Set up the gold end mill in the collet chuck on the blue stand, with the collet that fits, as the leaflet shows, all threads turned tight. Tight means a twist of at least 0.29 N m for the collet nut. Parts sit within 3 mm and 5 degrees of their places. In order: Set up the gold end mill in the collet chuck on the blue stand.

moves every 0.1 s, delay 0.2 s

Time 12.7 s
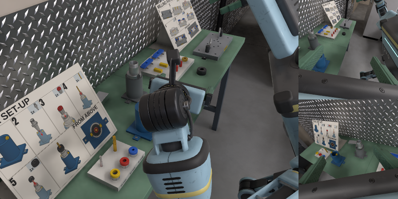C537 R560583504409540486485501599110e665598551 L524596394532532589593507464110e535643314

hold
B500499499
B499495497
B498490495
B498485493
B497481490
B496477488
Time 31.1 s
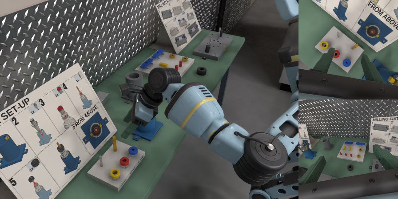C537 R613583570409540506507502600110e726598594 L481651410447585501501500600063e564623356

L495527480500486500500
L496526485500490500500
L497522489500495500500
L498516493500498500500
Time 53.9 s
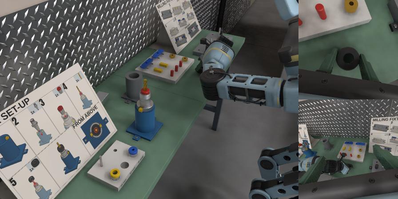C537 R614583570409540506507501600110e726598594 L570681562472584546586500551049e561641463

L481466469500496500500
L477468462500496500500
L476471459499495499500
L475474457499495500500
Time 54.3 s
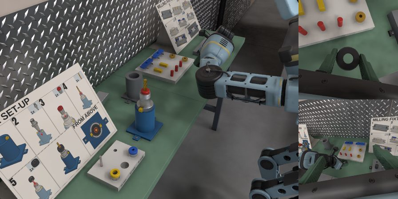C537 R614583570409540506507502600110e726598594 L564667552470584545584500554049e555635457

L474476456500495500500
L473478455500494500500
L473479455499494500500
L472480454499493500500
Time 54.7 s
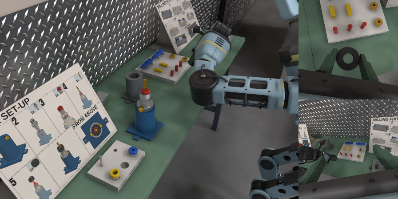C537 R614583570409540506507502600110e726598594 L553656533468584543580500560049e547630441

L473482454500493500500
L473483454500494500500e494490457
L472483454500494500500
L472482454500493500500
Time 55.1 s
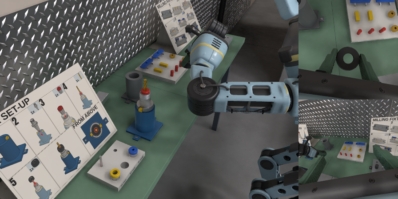C537 R614583570409540506507502600110e726598594 L541648514463584539573500568049e542627424

L473483454499493500500
L474483454499494500500
L473483454500494500500
L473483454500494500500
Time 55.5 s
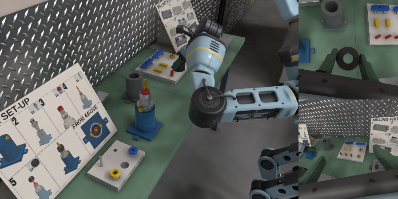C537 R613583570409540506507502600110e726598594 L529640494460584535567500575049e542624405

L474483454500494500500
L473483454500495500500
L473483455500495500500e512490467
L476485458500495500500
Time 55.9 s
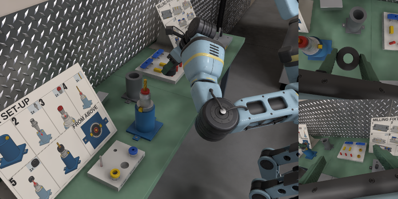C537 R613583570409540506507502600110e726598594 L517633474457584532560500580049e545621389

L479486462499496500500
L483489469499497500500
L486491476
L490493484500499501500
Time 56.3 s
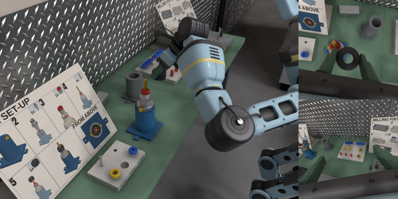C537 R614583570409540506507501600110e726598594 L507627456455585529555500584049e550618376

L494495490
L498498495500499500500
hold
hold
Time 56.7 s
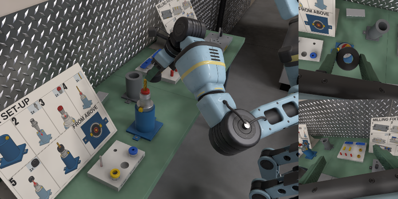C537 R613583570409540506507501600110e726598594 L503624450454584528554501584049e552617372

L495500503
L490502506
L485506509
L483510510
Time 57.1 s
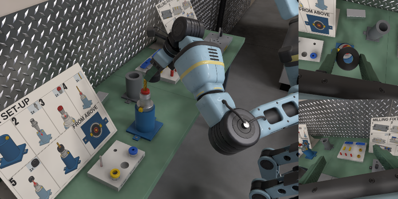C537 R614583570409540506507501600110e726598594 L502625451455585528553500585049e552617373

L488517507
L495523503
L499524500
L500522500
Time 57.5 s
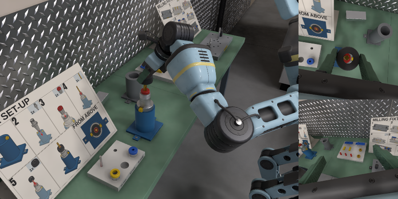C537 R613583571409540506507502600110e726598594 L496631454455585528553500585049e550619376

L500519500
L500515500
L501510500
L501506500
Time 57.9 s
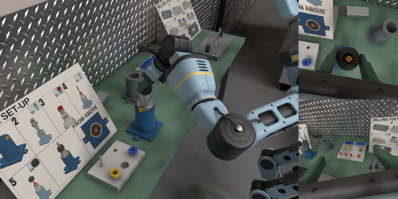C537 R613583570409540506507501600110e726598594 L496640454455585528553500585049e551623374

L500503500
L500502500500500500510
L500501500500500500509
hold
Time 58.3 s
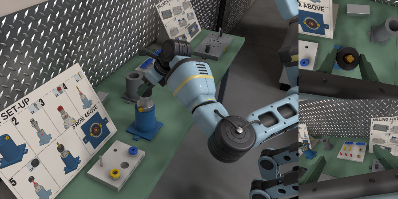C537 R613583570409540506507501600110e726598594 L496643454455585528553500585049e552624373

hold
L500501500499500499500
L500501500497500495500
L501502500494500489500
L502502500492500487500
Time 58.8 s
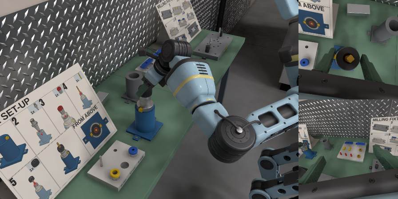C537 R614583570409540506507501600110e726598594 L496643454455585528553500585058e551624373

L502502499491500487500
L502501499491500486500
L503501499492500486500e491489522
L503501499492500486500
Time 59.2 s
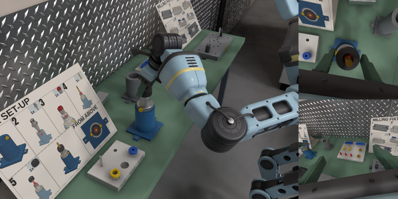C537 R613583570409540506507501600110e726598594 L496644454471594518553500585058e547622382

L502501499492500487500e494486520
L502500500493500488500e495481518
L502499499494500490500
L501500499496500495500
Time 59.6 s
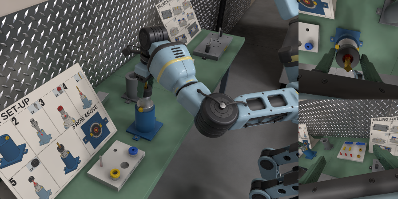C537 R614583570409540506507501600110e726598594 L497644453491599506553500585058e544617391

hold
hold
L500500500500500500500
L500500500500500500460
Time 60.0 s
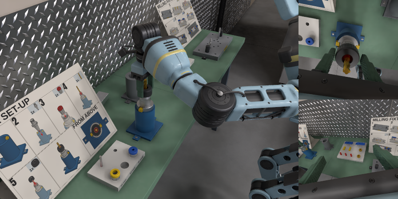C537 R614583570409540506507501600110e726598594 L498644453500600500553500585058e543614395

L499500500500500500460e501493498
L498500499500500500460
L499499500500500500490
L499499500500504500490
L499499500500523500490e501489498
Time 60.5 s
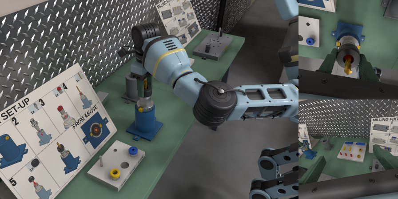C537 R614583570409540506507501600110e726598594 L498644453500600500553500585050e543612395

L499499500500543500500
L499499500500553500500
L499499501500555500500e501497499
L500499501500555500500
